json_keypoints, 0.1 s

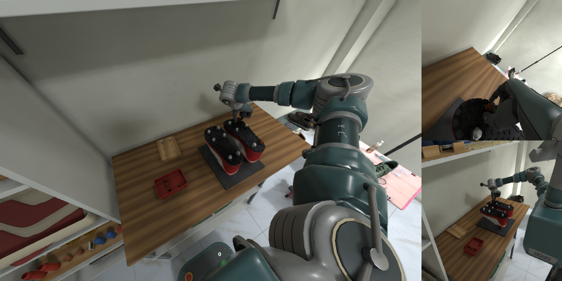R 537 -455 192, 0 0 -100, 11 -99 0, 14, tips 16 27 124, 15 68 125, 6 44 67, -10 40 61, -22 40 55. Base. Head -30 49. Camera 121 -44 678, 57 -33 -76, -50 -87 0
{"arm": {"points": [536.2, -455.6, 312.0, 534.7, -438.5, 192.0, 538.5, -472.0, 191.9], "thumb": [15.9, 27.0, 124.3], "index": [15.3, 67.9, 125.1], "middle": [6.4, 43.6, 67.0], "ring": [-9.8, 40.2, 61.2], "little": [-21.7, 40.2, 54.7]}, "base": [0.0, 0.0, 0.000], "head": [-0.525, 0.855]}

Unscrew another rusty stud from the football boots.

{"arm": {"points": [537.6, -453.1, 312.9, 543.8, -437.9, 192.8, 530.5, -469.4, 193.0], "thumb": [15.7, 26.8, 124.3], "index": [15.3, 66.9, 125.1], "middle": [6.3, 43.5, 70.2], "ring": [-9.8, 40.2, 63.2], "little": [-20.9, 39.5, 57.5]}}
